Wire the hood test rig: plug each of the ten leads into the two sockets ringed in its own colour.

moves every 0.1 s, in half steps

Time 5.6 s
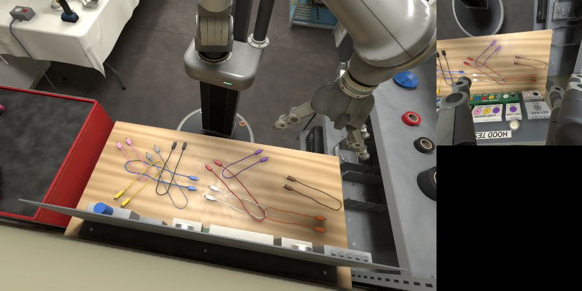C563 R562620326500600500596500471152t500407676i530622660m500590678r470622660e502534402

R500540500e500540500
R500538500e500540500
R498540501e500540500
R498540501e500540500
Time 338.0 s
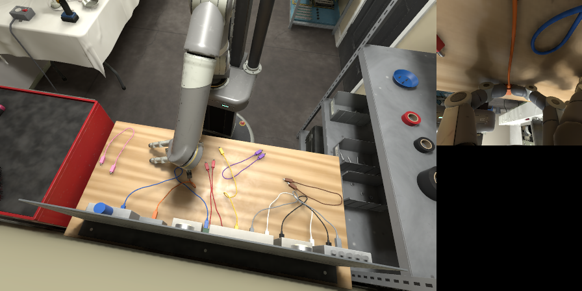C563 R466702354486587548402496480006t500483657i530629652m500513659r470626656e494574390

hold
hold
Ri500491508
Ri500490509
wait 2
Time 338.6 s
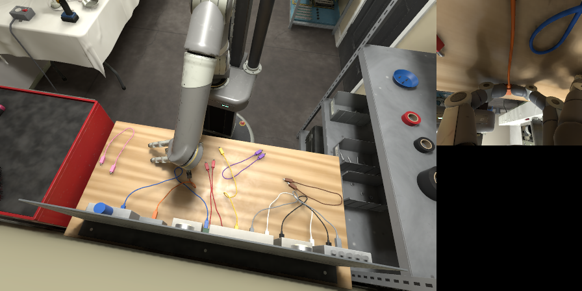C563 R466702354485587547402495480006t500483657i530625657m500513659r470626656e494574390

R502480499501492496500i500490509
R500456494500482494500
R499434484498466492500i500505495
R499420473497452490500
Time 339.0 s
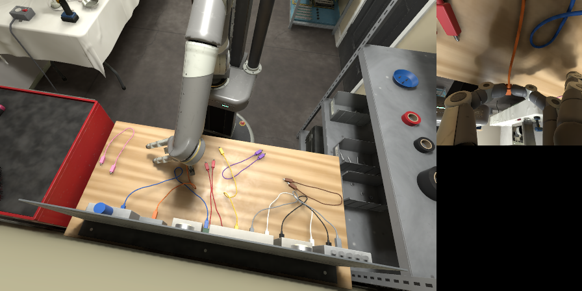C563 R466693352481588544406497466006t500483657i530617664m500513659r470626656e495570397

R501426466499444490500i500508493
R502440464504440491500i500501499
R503454462504440491500i500498502
R503460460504440491500i500498502
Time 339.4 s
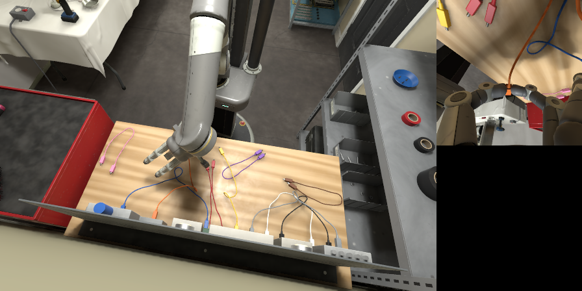C563 R466679344471590533430504428006t500483657i530623658m500513659r470626656e496567406

R503466462506440492500
R505470459507440494500
R507476460504440493500
R508478462504440493500
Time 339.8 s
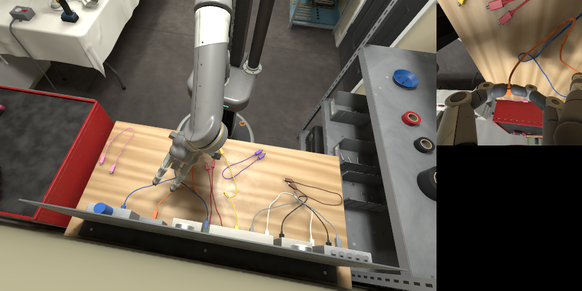C563 R467673335464591521471511405006t500483657i530622659m500513659r470626656e496566409

R510482462505440494500
R512486461505438494500
R512490463505438494500
R514494463504440493500
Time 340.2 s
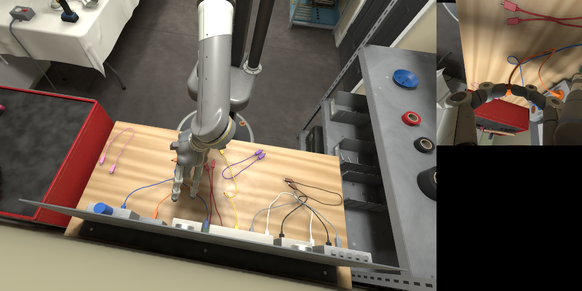C563 R470669326461592507519515403006t500483657i530622659m500513659r470626656e496565411

R516498462504440493500
R516502462503440495500
R517504466501440496500
R518506468496440495500
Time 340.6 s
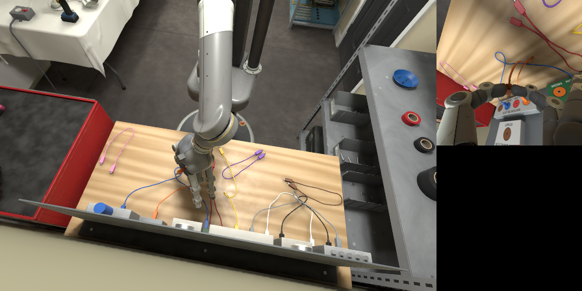C563 R473670317465594492561516422006t500483657i530622659m500513659r470626656e496565413

R520508469491440492500
R519512472489442491500
R522516475483444486500
R523522479478448481500
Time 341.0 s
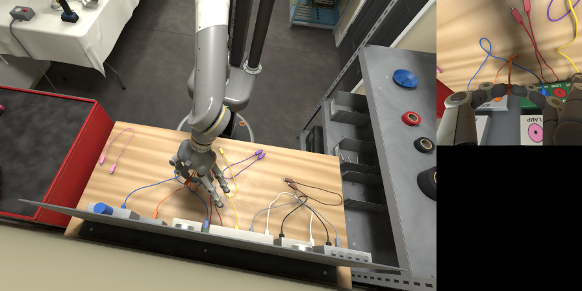C563 R479672310480594472590506456006t500483657i530622659m500513659r470626656e494563418

R518526476476458482500
R512530469478470481500
R508536462482476482500
R500542448485480485500
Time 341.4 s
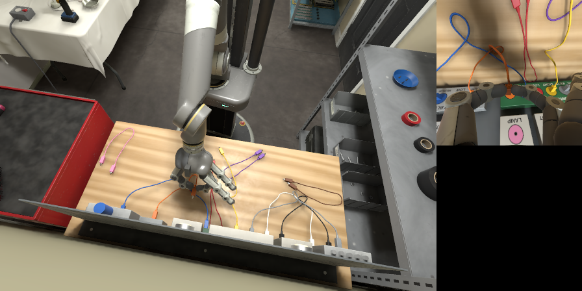C563 R483679303502589455598489482006t500483657i530622659m500513659r470626656e492564417

R495550431490486488500e453524424
R493546433495492491500
R493534448496498495500
R499516473
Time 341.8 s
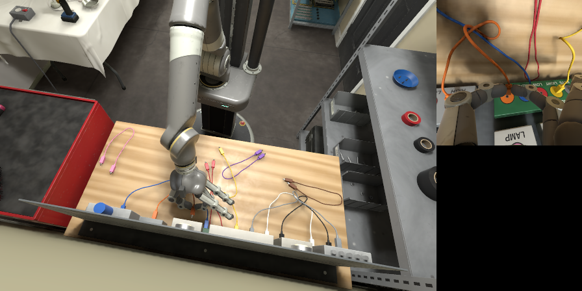C563 R481688290510587452598483490006t500483657i530622659m500513659r470626656e484569402

R500506492
hold
hold
hold
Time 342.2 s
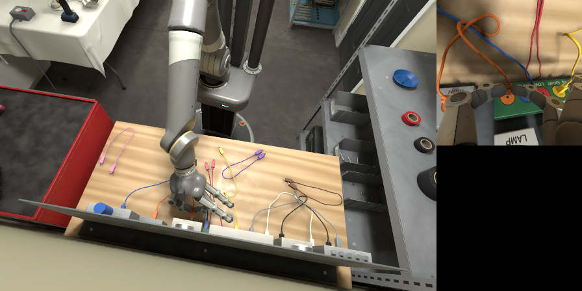C563 R481689289510587451598482490006t500483657i530622659m500513659r470626656e483569401

hold
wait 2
R500500492502500499500
R499500484
R499500482
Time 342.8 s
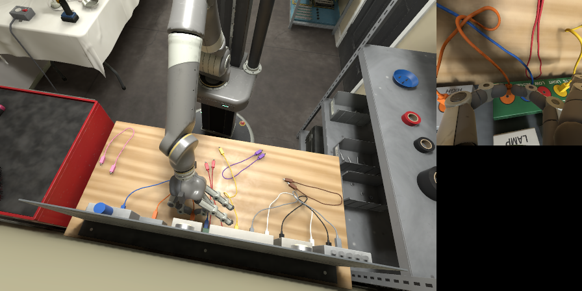C563 R481689286511587452598482490006t500483657i530622659m500513659r470626656e483570399

R497500484
R496500487
R497500488
R499500490
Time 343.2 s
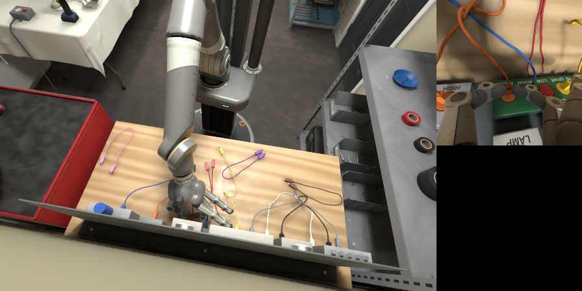C563 R481689284511587452598482489006t500483657i530622659m500513659r470626656e482571397

R499500490
R499500488
R498502486
R497502484
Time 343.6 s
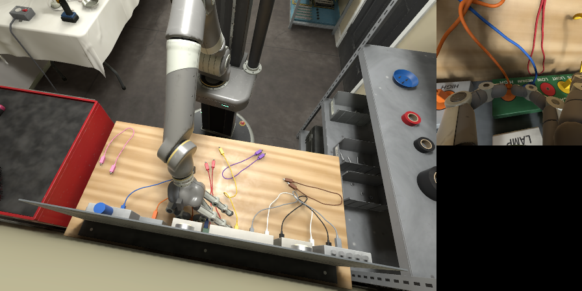C563 R480689282511587452598482489006t500483657i530622659m500513659r470626655e482572395

R497504482
R496502480i500502498
R496502478501500502500
R495502476r500499501
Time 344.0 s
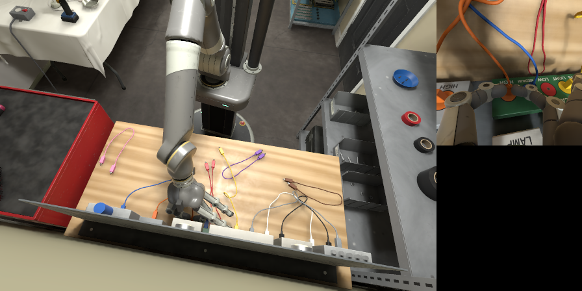C563 R480689281511587452598482490006t500484656i530624658m500513659r470627655e482573394

R496502478i500500501r500498502
R498500486
R498500492i500500501r500497503
R499498498i500501499r500496504
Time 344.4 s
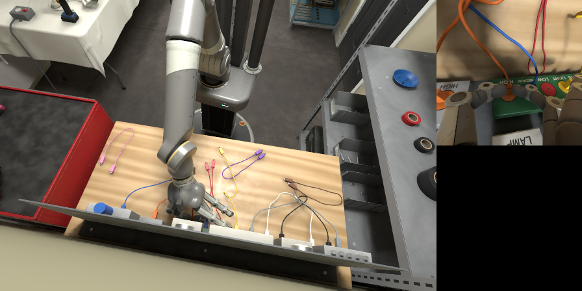C563 R480689282511587452598482490006t500484656i530623659m500513659r470627655e482572395

R499498504
hold
Rr500500499
R501500502502500499500r500505495
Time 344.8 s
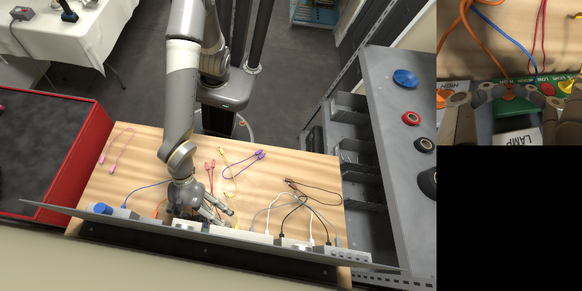C563 R480689282511587452598483490006t500484657i530625656m500513659r470625657e482572395

Rr500506494
Rr500507493
Rt500515490m500474483r500502497
Rt500505497m500490495r500498502
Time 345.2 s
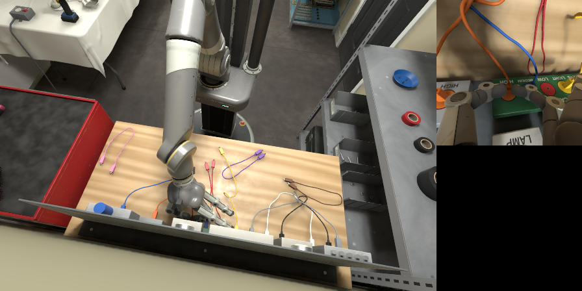C563 R480689282511587452598482490006t500483657i530625656m500513659r470630652e482572395

Rt500499500m500500501r500496504
Rt500498500m500502500r500496505
Rt500497500m500503500r500498503
Rt500496499m500504499
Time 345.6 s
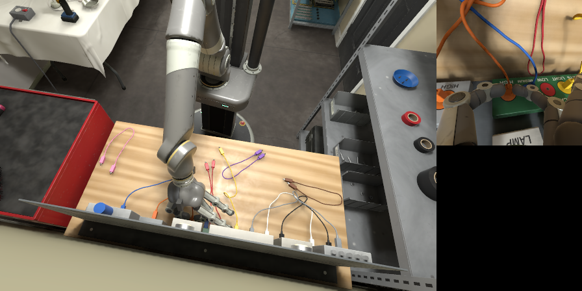C563 R480689282511587453598483490012t500481657i530625656m500516660r470626656e482572395

Rt500495500m500506499r500499501
Rt500497501m500505500
Rm500503500r500499501
hold
hold
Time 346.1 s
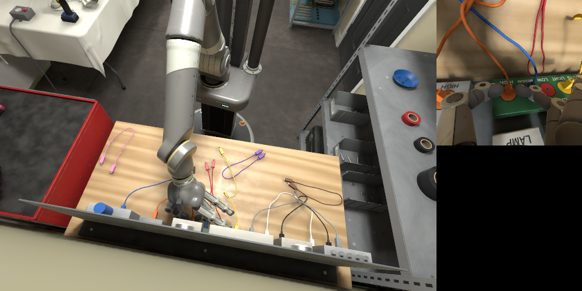C563 R481689282511587453598483490020t500477658i530625656m500521660r470625657e482572396

hold
R504486520500502500500
R506472544499506502500
R510466564497518505500
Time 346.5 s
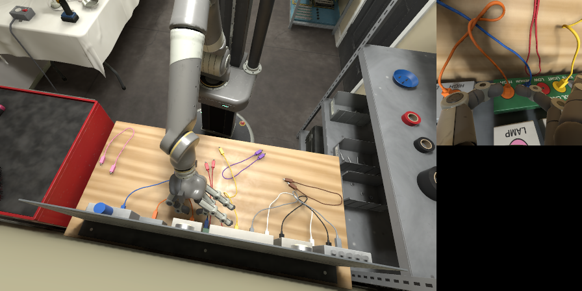C563 R481685289508587451598484486020t500477658i530625656m500521660r470625657e484569401

R513470573497528505500
R514480569499530504500
R510490555500528506500
R506498542500528506500
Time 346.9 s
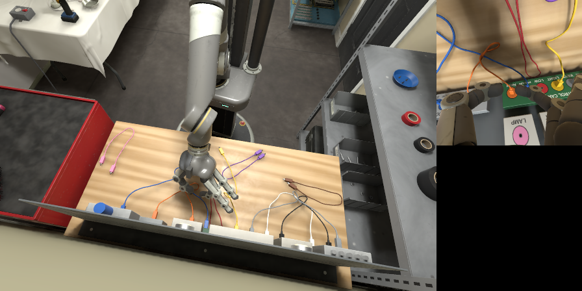C563 R484681302494586450593487465020t500477658i530625656m500521660r470625657e494564416

R507500540502526506500
R507498540502526506500
R508500541500528506500
R508502543500532506500
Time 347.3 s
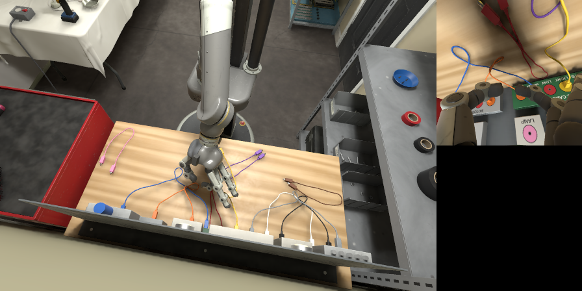C563 R485681312480586452584490447020t500477658i530625656m500521660r470625657e496563423

R508502543500532508500
R508502548502534508500
R510504564503546510500
R515504579503556512500
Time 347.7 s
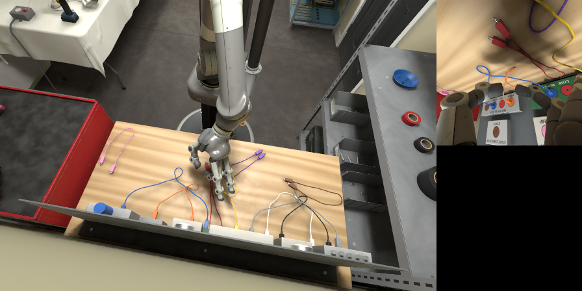C563 R486682325461584463564496423020t500477658i530625656m500521660r470625657e497562426

R517504587503560512500
R516506591505560511500
R516506591509562510500
R518506591510562507500
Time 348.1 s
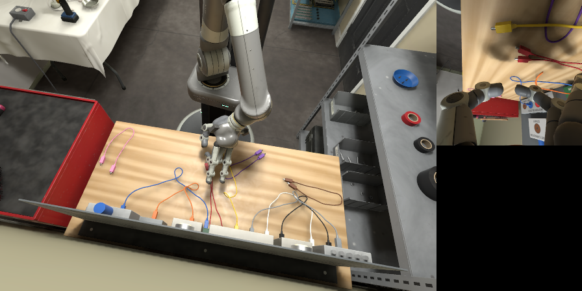C563 R490682345443581488523502403020t500477658i530625656m500521660r470625657e500563424

R518508593510562505500
R515512589510558505500
R513516573509548504500
R511518551509534502500
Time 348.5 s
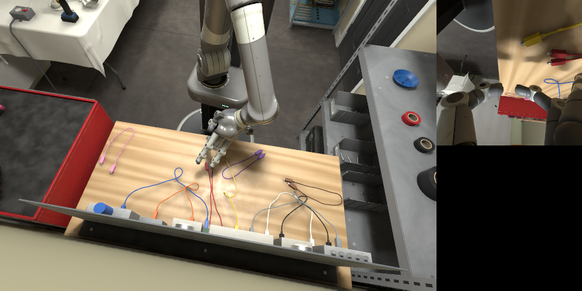C563 R492685363440579515484507401020t500477658i530625656m500521660r470625657e503563420

R506510527506518500500
R502504508
R501502502502502499500
hold
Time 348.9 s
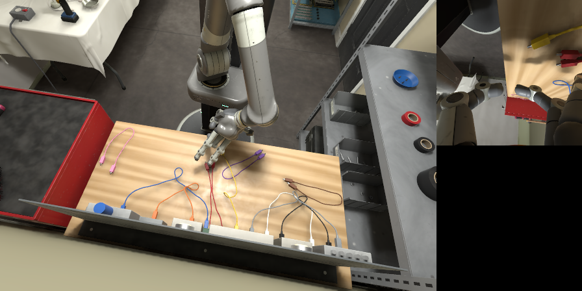C563 R493686365441578519479509403020t500477658i530625656m500521660r470625657e504564417

hold
hold
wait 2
R500508500e510502497
R500518500
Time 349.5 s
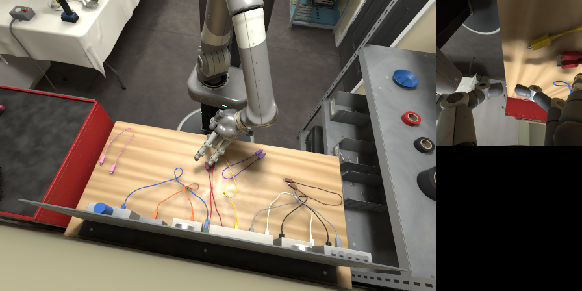C563 R493687365441578520479509403020t500477658i530625656m500521660r470625657e505564417

R502526501
R501530502
R501528502
R501520502
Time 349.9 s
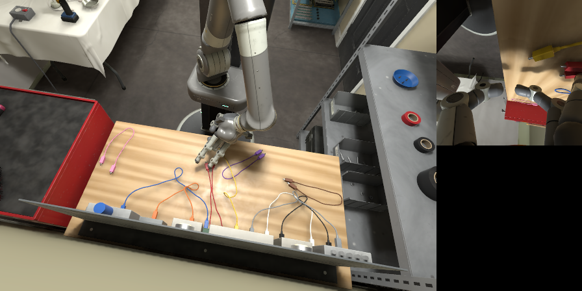C563 R493693366441578520479509403020t500477658i530625656m500521660r470625657e507565413

R491510498
R477504494
R466502489i500499501
R461502488
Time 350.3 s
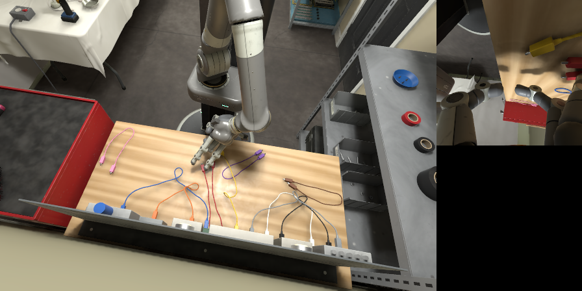C563 R488694364441579519480508402020t500477658i530627655m500521660r470625657e507565412

R464500490
R472498491i500497503
R486482496i500496503
R496466499
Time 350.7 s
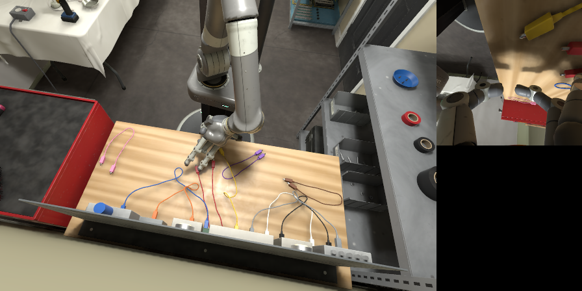C563 R483691362441579519480509402020t500477658i530624658m500521660r470625657e505565413

R498474501i500499500
Ri500502499
hold
hold
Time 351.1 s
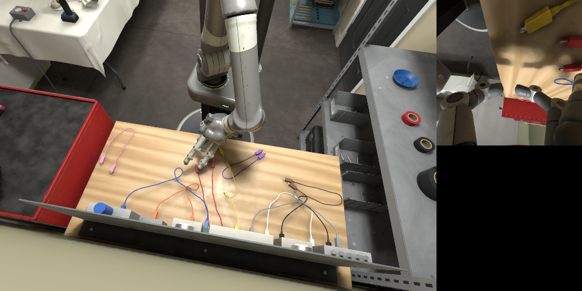C563 R483689362441579520479509403020t500477658i530625657m500521660r470625657e504564415

hold
R501490496498514499500
R502482491497530497500
R502484487494544493500
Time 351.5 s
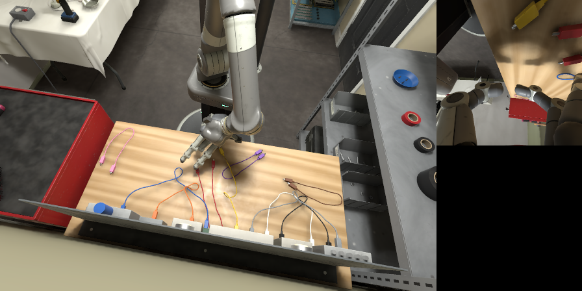C563 R483687361446580527465507407020t500477658i530625657m500521660r470625657e503565414

R501490483492554494500
R500492479492560494500
R501494475492560494500
R500494463491560496500
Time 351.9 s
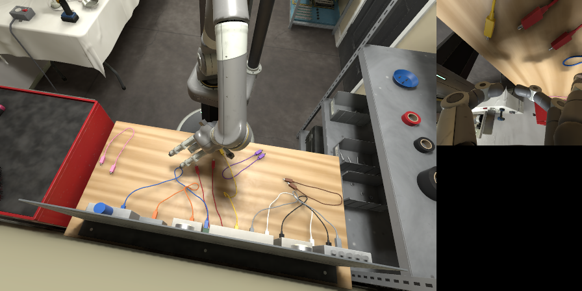C563 R484685356466584542427504432020t500477658i530625657m500521660r470625657e503567407

R498496449489560497500
R496500428487558499500
R493504410488552501500
R490514401488546501500
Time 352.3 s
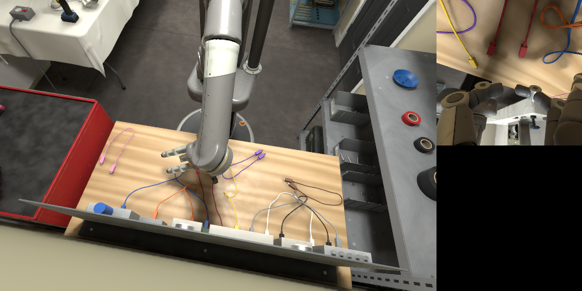C563 R484685339484588545405500468020t500477658i530625657m500521660r470625657e502572394

R492528407490538503500
R494540435492524502500
R496546466494512502500
R499530488
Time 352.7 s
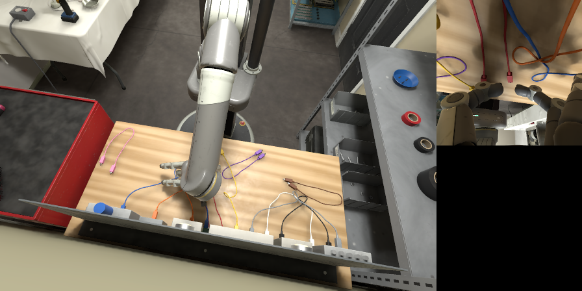C563 R483694327491590544401497485020t500477658i530625657m500521660r470625657e502580381

hold
hold
hold
hold
hold
